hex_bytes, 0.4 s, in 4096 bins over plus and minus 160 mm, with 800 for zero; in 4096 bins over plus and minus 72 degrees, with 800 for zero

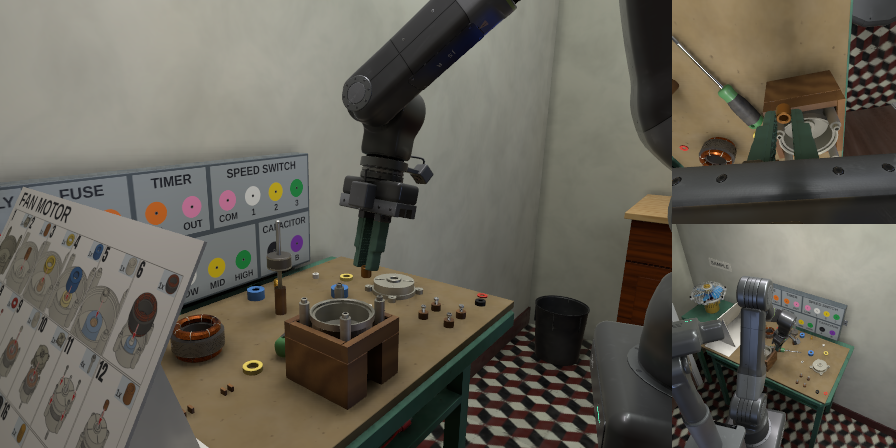R 44 222 666, -18 97 -16, 68 0 -73, 14. Base. Camera 381, 0 24 97, 100 1 0

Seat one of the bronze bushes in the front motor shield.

53E902848800800800FFF800800800
